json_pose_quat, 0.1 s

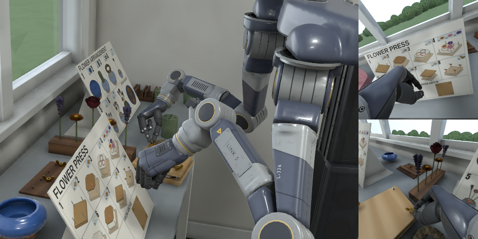R 376 -384 68, -12 55 -83, 98 22 0, 0, tips 16 37 124, 17 52 125, 6 45 63, -11 43 56, -22 41 51. L 360 113 176, 4 -25 -97, -98 -17 0, 0, tips 14 -38 125, 16 -55 126, 6 -43 74, -10 -40 66, -22 -39 60. Base. Camera 355 1092 730, -4 -93 -37, -100 1 9
{"right": {"position": [0.376, -0.384, 0.068], "rotation": [0.230, -0.598, -0.746, -0.183], "gripper": 0.000, "thumb": [0.016, 0.037, 0.124], "index": [0.017, 0.052, 0.125], "middle": [0.006, 0.045, 0.063], "ring": [-0.011, 0.043, 0.056], "little": [-0.022, 0.041, 0.051]}, "left": {"position": [0.360, 0.113, 0.176], "rotation": [0.084, 0.760, -0.637, 0.099], "gripper": 0.000, "thumb": [0.014, -0.038, 0.125], "index": [0.016, -0.055, 0.126], "middle": [0.006, -0.043, 0.074], "ring": [-0.010, -0.040, 0.066], "little": [-0.022, -0.039, 0.060]}, "base": [0.000, 0.000, 0.000]}

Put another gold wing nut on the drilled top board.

{"right": {"position": [0.376, -0.385, 0.069], "thumb": [0.016, 0.035, 0.124], "index": [0.017, 0.053, 0.126], "ring": [-0.011, 0.044, 0.055], "little": [-0.021, 0.041, 0.051]}, "left": {"position": [0.359, 0.113, 0.176], "thumb": [0.015, -0.038, 0.125], "index": [0.015, -0.055, 0.126], "little": [-0.021, -0.039, 0.060]}}
